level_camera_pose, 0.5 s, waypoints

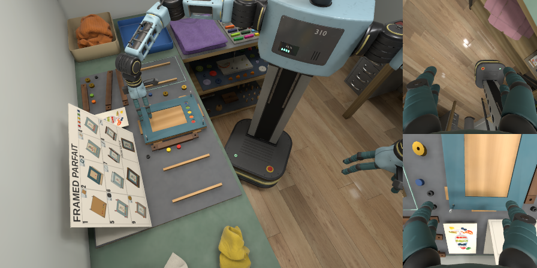R -262 751 635, 0 100 0, 34 0 -94, 112, tips 19 -70 129, 19 70 129, -19 70 129, -19 -70 129. L 492 615 252, 0 100 0, -91 0 42, 112, tips 19 66 131, 19 -66 131, -19 -66 131, -19 66 131. Base. Camera 1636, 0 84 54, 100 1 0
R435688409500600500534500406112t500500500i500500500m500500500r500500500 L623654313500600500409500542112t500500500i500500500m500500500r500500500 B500500500

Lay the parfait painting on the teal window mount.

R434688409m500500499 B496385500
